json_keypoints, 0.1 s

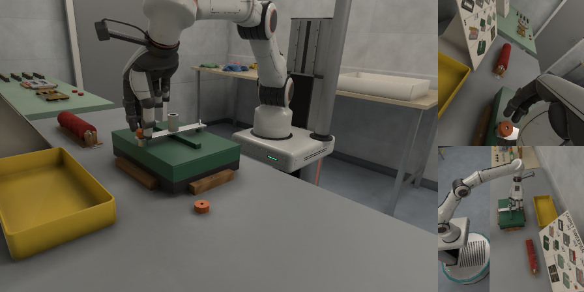R 692 96 940, 1 0 -100, -22 -97 0, 43, tips 22 35 177, 34 98 178, 9 98 178, -14 57 94, -31 56 84. Camera 1016 686 1145, -65 -67 -35, -73 68 4
{"arm": {"points": [691.8, 96.4, 1059.6, 699.4, 126.6, 939.6, 685.4, 65.6, 939.6], "thumb": [21.7, 34.5, 176.7], "index": [33.5, 98.3, 178.2], "middle": [9.1, 98.4, 178.5], "ring": [-13.8, 57.1, 94.0], "little": [-30.6, 56.0, 84.4]}}

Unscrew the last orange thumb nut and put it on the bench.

{"arm": {"points": [692.7, 97.3, 1056.7, 701.4, 126.7, 936.6, 683.1, 66.9, 936.9], "thumb": [21.9, 35.1, 176.7], "index": [33.4, 98.9, 178.2], "middle": [9.1, 98.1, 178.4], "ring": [-13.8, 56.9, 93.4], "little": [-30.1, 56.1, 83.7]}}
